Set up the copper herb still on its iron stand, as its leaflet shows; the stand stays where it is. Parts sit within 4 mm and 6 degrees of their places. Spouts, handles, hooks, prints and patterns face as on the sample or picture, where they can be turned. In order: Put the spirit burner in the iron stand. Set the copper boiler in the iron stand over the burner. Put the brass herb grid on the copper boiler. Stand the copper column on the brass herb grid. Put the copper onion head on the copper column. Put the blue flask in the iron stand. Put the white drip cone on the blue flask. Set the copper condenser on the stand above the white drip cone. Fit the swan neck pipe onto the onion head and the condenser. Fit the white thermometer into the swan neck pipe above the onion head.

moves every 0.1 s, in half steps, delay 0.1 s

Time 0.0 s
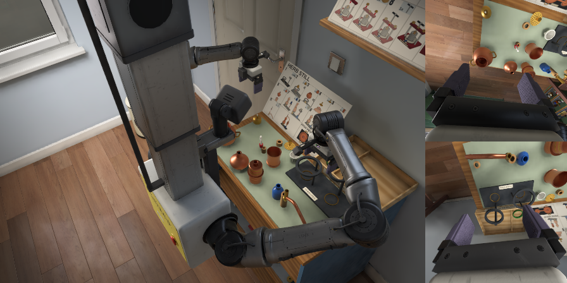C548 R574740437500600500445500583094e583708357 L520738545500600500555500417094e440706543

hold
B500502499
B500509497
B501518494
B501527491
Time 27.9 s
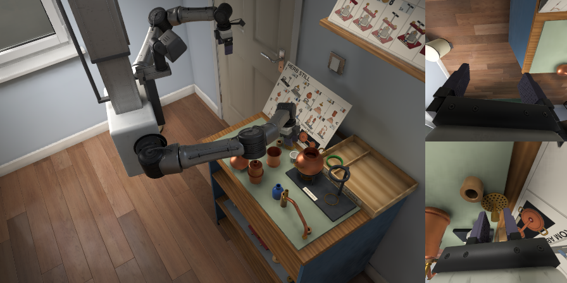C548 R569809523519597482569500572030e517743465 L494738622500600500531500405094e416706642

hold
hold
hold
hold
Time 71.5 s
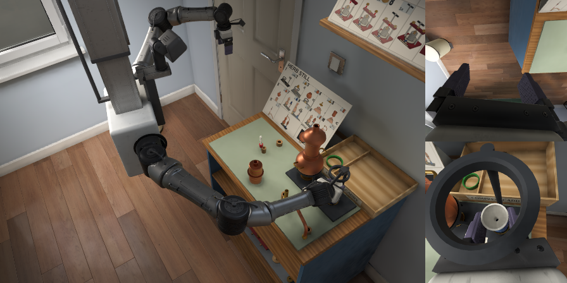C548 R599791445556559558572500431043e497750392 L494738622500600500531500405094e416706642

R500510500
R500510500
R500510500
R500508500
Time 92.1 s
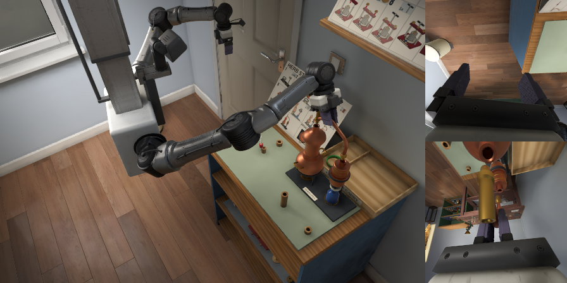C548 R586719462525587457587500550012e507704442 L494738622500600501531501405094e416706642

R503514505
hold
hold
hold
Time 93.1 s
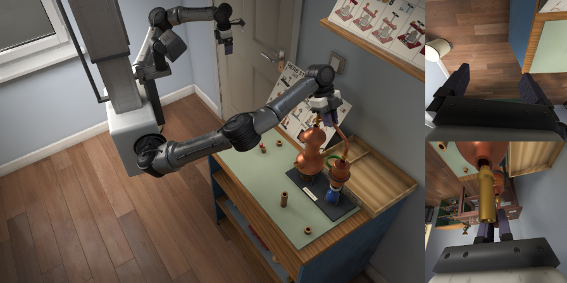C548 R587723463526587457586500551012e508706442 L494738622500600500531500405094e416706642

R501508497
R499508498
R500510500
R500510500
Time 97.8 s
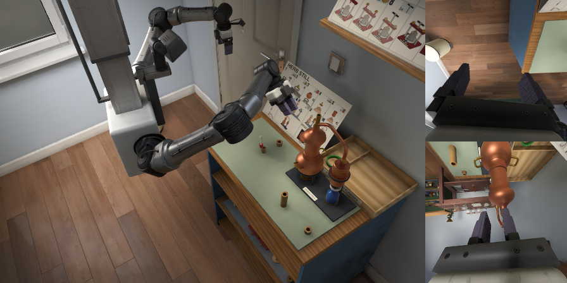C548 R555737496551570450570500571025e502696444 L494738622500600500531500405094e416706642

R453588545500496500500
R456590546
R458590545
R458592542
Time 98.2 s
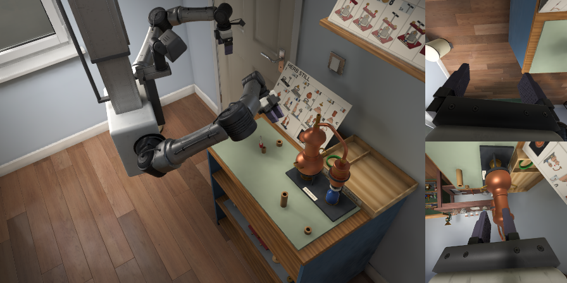C548 R546753504553570451568500573025e505700450 L494738622500600500531500405094e416706642

R460594538
R465594535501502502500
R470590531
R479574523503500501500e511536536
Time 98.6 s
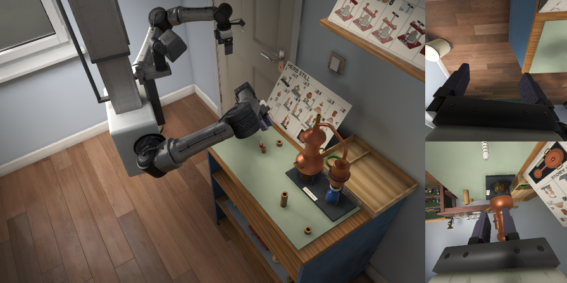C548 R537776514552570451569500573025e510712463 L494738622500600500531500405094e416706642

R487554513e505522523
R495534503e505516511
R498518501
R500508500
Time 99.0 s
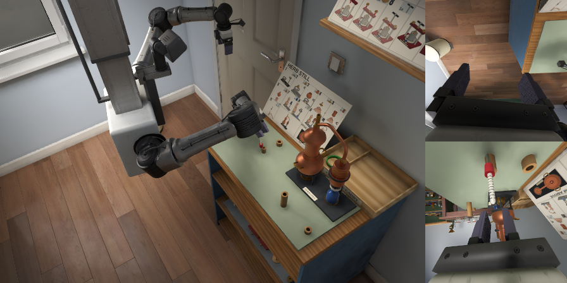C548 R534787516552571452569499573025e512716467 L494738622500600500531500405094e416706642

hold
hold
hold
hold
R502512499
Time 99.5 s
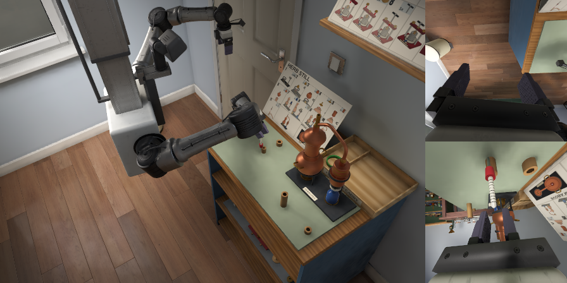C548 R534787516552571452569499573025e512716467 L494738622500600500531500405094e416706642

R503528498
R503540498498500501500
R503544501
R501536502
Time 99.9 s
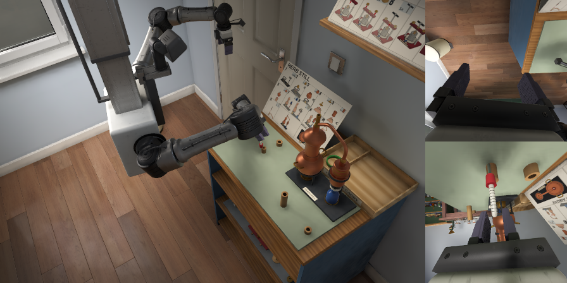C548 R535793516551571452569500573025e513719467 L494738622500600500531500405094e416706642

R500526500
R500514500
hold
R500500500
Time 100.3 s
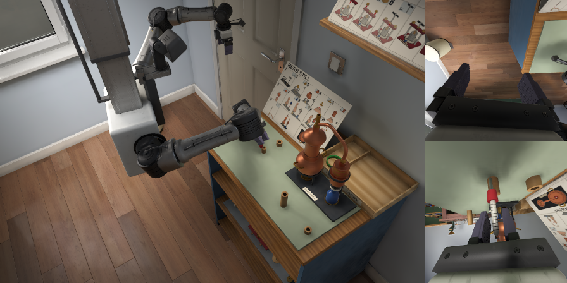C548 R535799516551571451569500573025e514723469 L494738622500600500531500405094e416706642

R500500500500500500475
hold
hold
hold
hold
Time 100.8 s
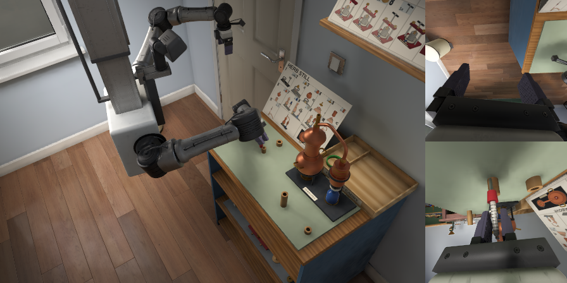C548 R535799516551571451569500573015e514723469 L494738622500600500531500405094e416706642

hold
hold
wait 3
R500484500
R500470500
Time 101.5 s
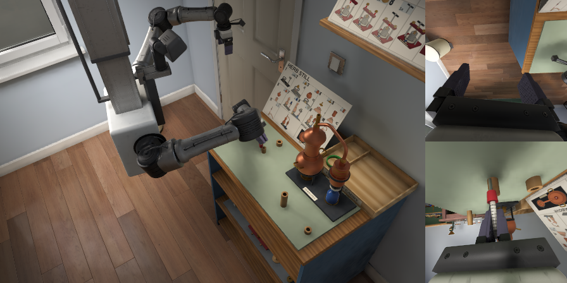C548 R535799516551571451569500573008e514723469 L494738622500600500531500405094e416706642

R500462500
R502458499
R505442497
R510426493
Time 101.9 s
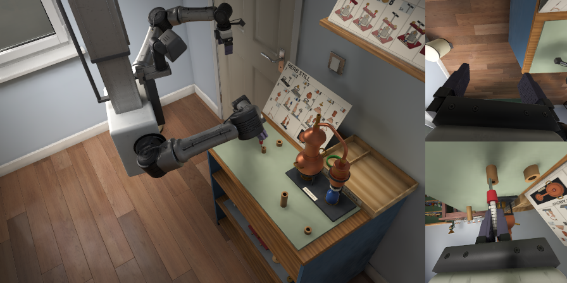C548 R535790516551571451569500573008e512717466 L494738622500600500531500405094e416706642

R519412485
R527404480
R534402475
R536404471
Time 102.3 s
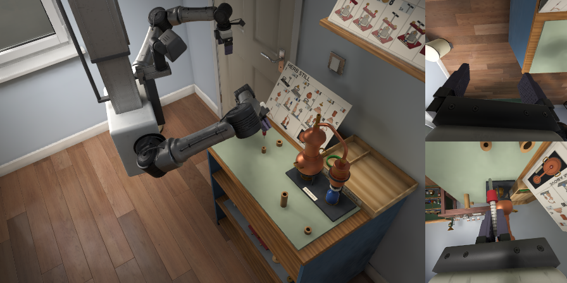C548 R539773513551571452569500573008e509709460 L494738622500600500531500405094e416706642

R538406470e477456465
R541408468
R543408467
R545410466
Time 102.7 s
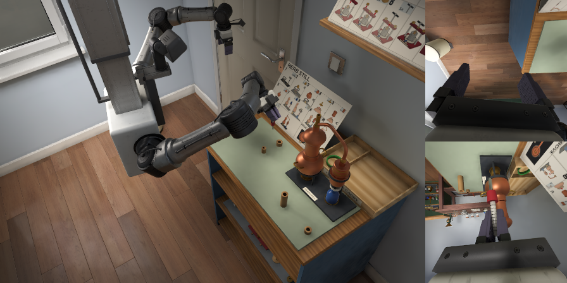C548 R547752507551571452569500573008e505700452 L494738622500600500531500405094e416706642

R544410464500500500500
R544410464
R545412463
R547412462
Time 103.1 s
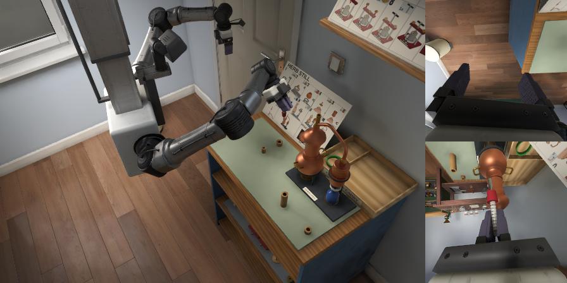C548 R557733499551571452569500573008e501694446 L494738622500600500531500405094e416706642

R546414460
R545412459
R547416455
R549422451
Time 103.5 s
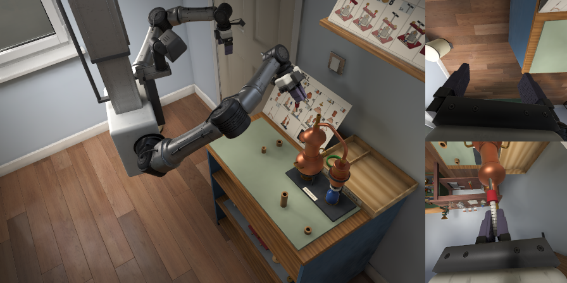C548 R567713490551571452569500573008e499691445 L494738622500600500531500405094e416706642

R552436444
R551456443
R540486452
R527508468
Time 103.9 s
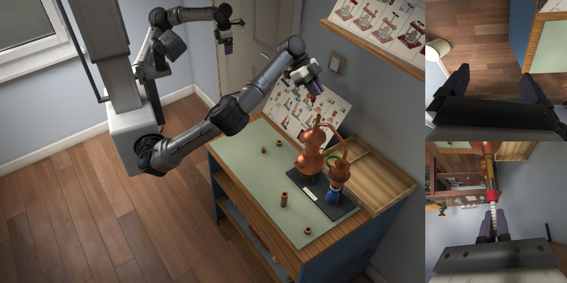C548 R579699477551571452569500573008e498691446 L494738622500600500531500405094e416706642

R513516484
R504514495
hold
hold
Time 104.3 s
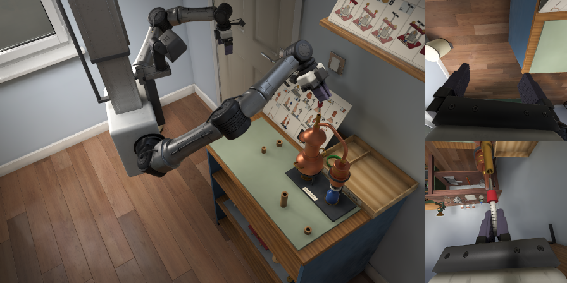C548 R581702474551571451569500573008e499692444 L494738622500600500531500405094e416706642

hold
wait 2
R504500499502500503500
R508498497505500504500
R507502496505500504500
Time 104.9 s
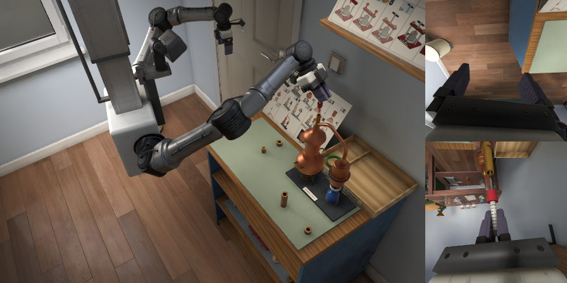C548 R582702474550572452569500573008e500692445 L494738622500600500531500405094e416706642

R503506498505500504500
R502508499
R500506500
hold
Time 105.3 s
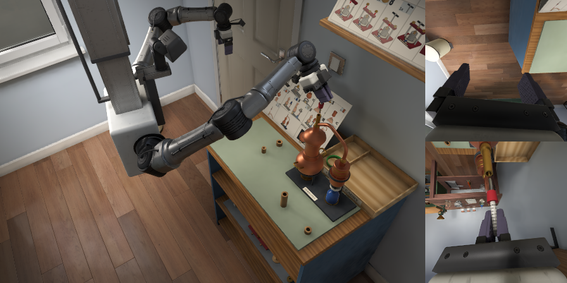C548 R582703473549574454569500573008e500693445 L494738622500600500531500405094e416706642

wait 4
R500500500
R501504497
R501506497
R501508497501500502500
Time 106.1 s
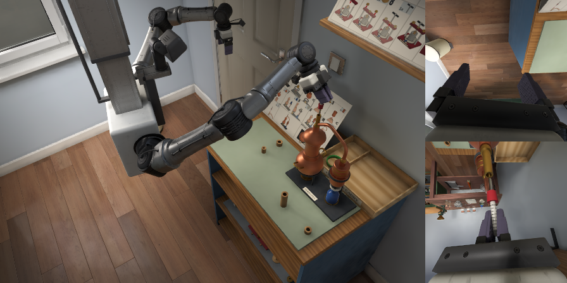C548 R582704473549574454569500573008e500693444 L494738622500600500531500405094e416706642

R500508500
R500510500
R500510500
R499512498
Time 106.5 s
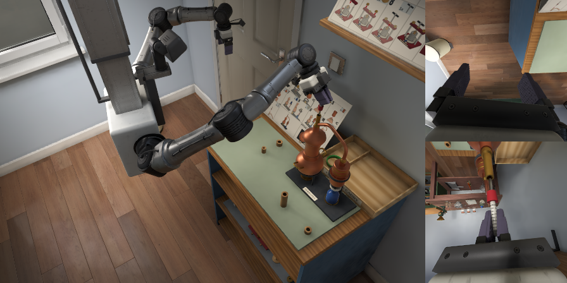C548 R582706473548575455569500573008e501694443 L494738622500600500531500405094e416706642

R500510500
R500512500
R500516500e498498497
R500520500
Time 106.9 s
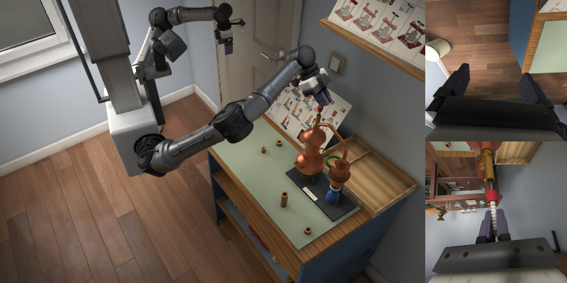C548 R582706473548575455569499573008e501694442 L494738622500600500531500405094e416706642

R500522500
R502524499
R502522499
R502522499
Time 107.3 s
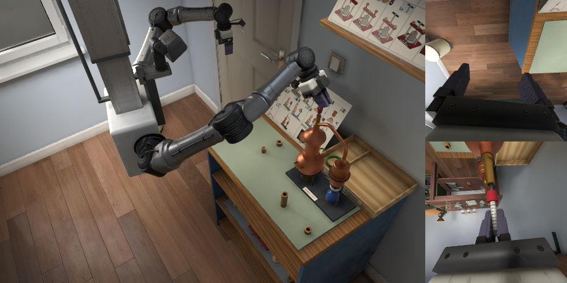C548 R582709473549575455569499573008e500694441 L494738622500600500531500405094e416706642

R500522500
R499524498
R496524498
R496524498
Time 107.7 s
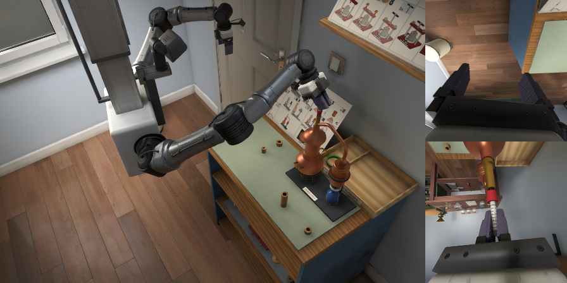C548 R582711473549575455569499573008e501695440 L494738622500600500531500405094e416706642

R496522498
R497518499
R499514498
R500510500
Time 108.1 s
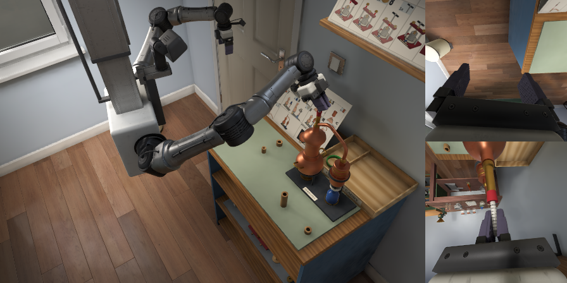C548 R582712473549575455569498573008e501695439 L495738622500600500531500405094e416706642

R502504499
R503500501
R502500499
hold
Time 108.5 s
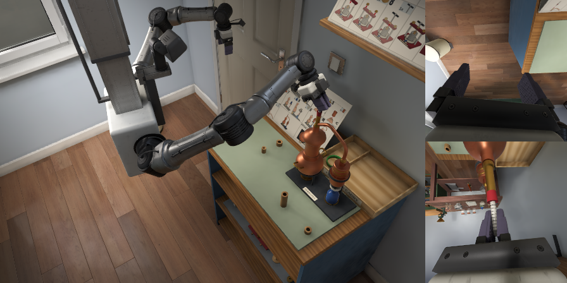C548 R582712473548575455569500573008e501695440 L494738622500600500531500405094e416706642

hold
R502500499500500500511
hold
hold
R500500500
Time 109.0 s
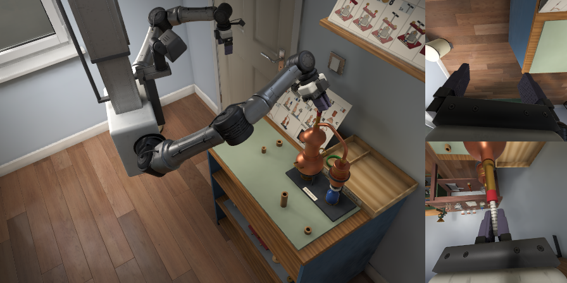C548 R582712473548575455569500573018e501695440 L494738622500600500531500405094e416706642

hold
R500490500
R500474500
R500462500
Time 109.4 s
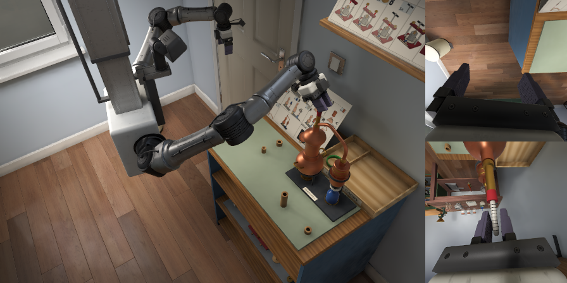C548 R582711473548575455569500573019e501695441 L494738622500600500531500405094e416706642

R498454501
R493452500499502498500
R483452499499504498540
R459458496500504500540
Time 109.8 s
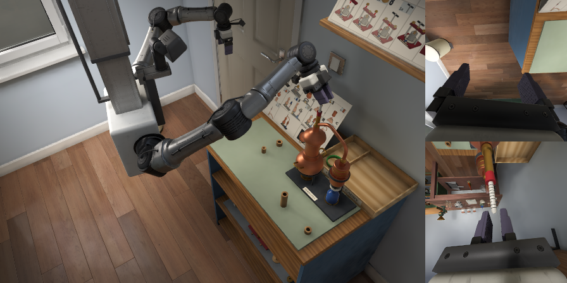C548 R581701473548575454569499572019e499691445 L494738622500600500531500405094e416706642

R431464493500504500540
R411476489500504500540
R403488487500502500540
R406496485500498500540e453472433
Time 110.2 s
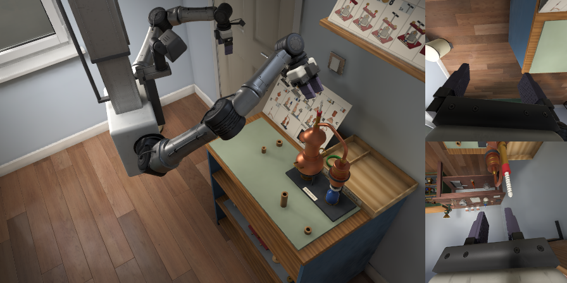C548 R568694472547575453571499570038e494686437 L494738622500600500531500405094e416706642

R412502483501496502540e447470441
R428504485501498502538e459480453
R449502488499498503500
R470502494
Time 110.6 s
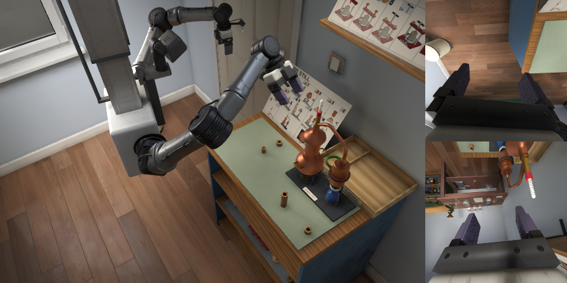C548 R550694468548574454570499572074e484681424 L494738622500600500531500405094e416706642

R483502497
R492500498
hold
hold
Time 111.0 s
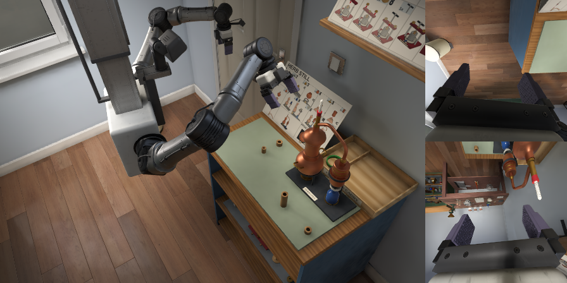C548 R545694467548575454569500572094e482681421 L494738622500600500531500405094e416706642

hold
hold
hold
hold
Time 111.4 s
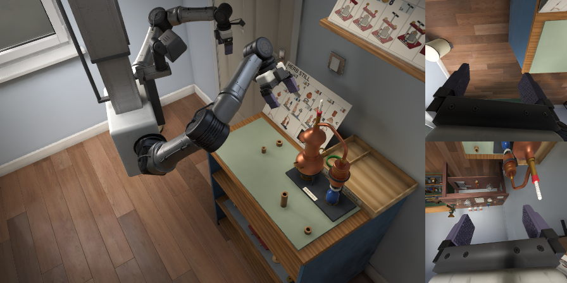C548 R545694467548575454569500572094e482681421 L494738622500600500531500405094e416706642

hold
hold
hold
hold
